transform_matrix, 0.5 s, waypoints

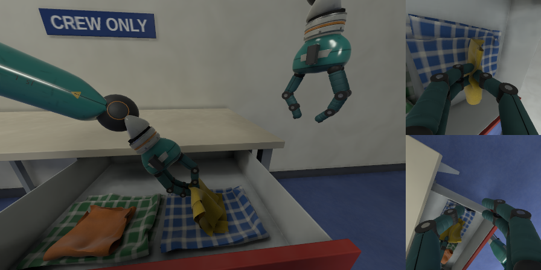R 477 -285 925, -2 -9 -100, -85 -52 7, 29, tips 0 -24 145, 12 22 146, -12 23 146. L 472 -10 744, 0 -59 -81, -1 -81 59, 0, tips 0 8 147, 12 -7 148, -12 -6 148. Base. Head -6 20. Camera 193 -9 985, 93 -9 -34, -10 -99 0
right matrix: 0.521 -0.853 -0.020 0.477 -0.851 -0.517 -0.095 -0.285 0.070 0.066 -0.995 0.925; gripper: 0.029; thumb: 0.000 -0.024 0.145; index: 0.012 0.022 0.146; middle: -0.012 0.023 0.146
left matrix: 1.000 -0.013 0.002 0.472 -0.010 -0.809 -0.588 -0.010 0.009 0.588 -0.809 0.744; gripper: 0.000; thumb: 0.000 0.008 0.147; index: 0.012 -0.007 0.148; middle: -0.012 -0.006 0.148
base: 0.000 0.000 0.000
head: -0.101 0.351

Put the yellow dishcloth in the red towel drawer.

right matrix: 0.521 -0.853 -0.019 0.476 -0.851 -0.517 -0.095 -0.284 0.071 0.066 -0.995 0.925; thumb: 0.000 -0.024 0.146; middle: -0.012 0.022 0.146
left matrix: 1.000 -0.013 0.002 0.473 -0.009 -0.811 -0.584 -0.004 0.010 0.584 -0.811 0.740; thumb: 0.000 -0.006 0.140; index: 0.012 0.004 0.144; middle: -0.012 0.004 0.143
head: -0.102 0.352
